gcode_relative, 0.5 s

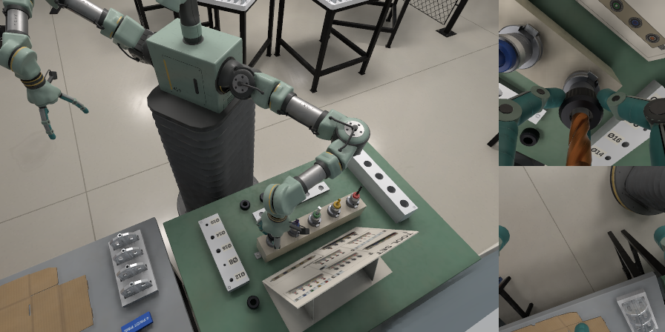R 397 -335 318, 0 0 -100, 0 100 0, 142, tips 0 -82 147, 71 41 147, -71 41 147. L 343 485 135, 0 0 -100, 83 56 0, 35, tips 0 25 146, 23 -13 146, -22 -12 147. Base. Camera 724 598 1044, -52 -28 -80, -49 87 1

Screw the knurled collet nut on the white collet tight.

T2 G91 G1 X0.8 Y0.0 Z-0.1 A-0.2 B-0.2 C-50.7 S19.8
T2 M100 (thumb) 0.0 -2.2 -1.2
T2 M100 (index) -1.0 0.6 -0.5
T2 M100 (middle) 2.6 0.9 -1.1
